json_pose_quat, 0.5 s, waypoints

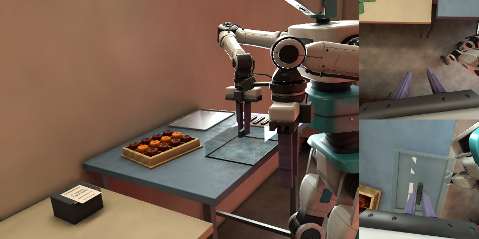R 327 -94 77, 4 5 -100, -76 65 0, 16. L 363 490 169, 0 0 -100, -51 -86 0, 50. Base. Camera 598 1148 508, -2 -96 -28, -99 5 -10
{"right": {"position": [0.327, -0.094, 0.077], "rotation": [0.028, -0.417, 0.908, 0.012], "gripper": 0.016}, "left": {"position": [0.363, 0.490, 0.169], "rotation": [0.002, -0.964, 0.267, 0.001], "gripper": 0.050}, "base": [0.000, 0.000, 0.000]}

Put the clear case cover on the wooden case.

{"right": {"position": [0.337, -0.096, 0.133], "gripper": 0.000}, "left": {"position": [0.363, 0.491, 0.169]}}
